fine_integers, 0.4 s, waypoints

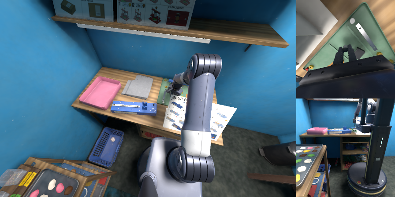R 561 79 873, 1 0 -100, 47 88 0, 17. Base. Head 14 56. Camera 11 171 1603, 54 14 -83, 24 -97 0
56119,7901,87335,7522,30422,19,1677,0,0,0,2454,9770

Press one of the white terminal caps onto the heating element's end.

51660,19457,90332,714,31346,32,0,-2,2,-2,2445,9769
